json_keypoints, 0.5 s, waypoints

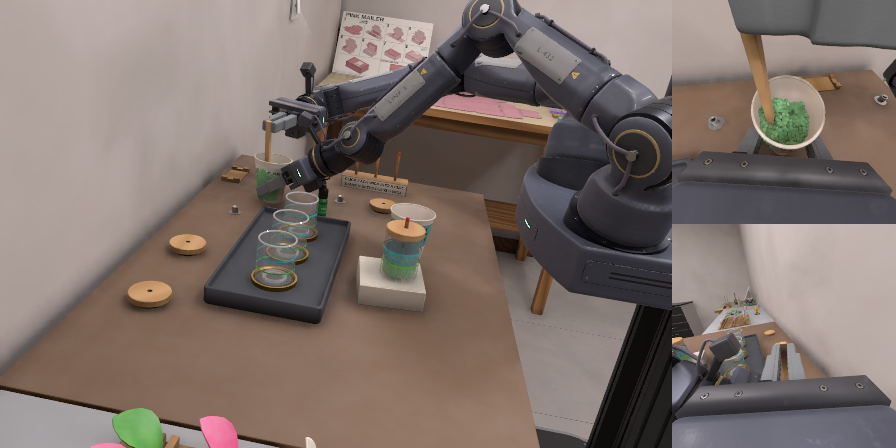R 678 -40 158, 32 95 -7, 95 -32 0, 9. L 673 -54 29, 78 -21 -59, -26 -97 0, 52. Base. Camera 420 1112 462, 9 -92 -39, -98 -14 12
{"right": {"points": [639.7, -153.5, 166.4, 664.0, -35.4, 158.5, 691.3, -44.5, 158.4]}, "left": {"points": [579.1, -28.5, 100.0, 663.4, -88.5, 29.4, 682.1, -19.0, 29.4]}, "base": [0.0, 0.0, 0.000]}

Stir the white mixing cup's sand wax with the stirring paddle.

{"right": {"points": [638.7, -197.6, 151.3, 668.0, -81.0, 157.3, 686.9, -87.4, 156.6]}, "left": {"points": [578.9, -28.9, 99.9, 663.5, -87.6, 29.4, 681.6, -21.0, 29.4]}}
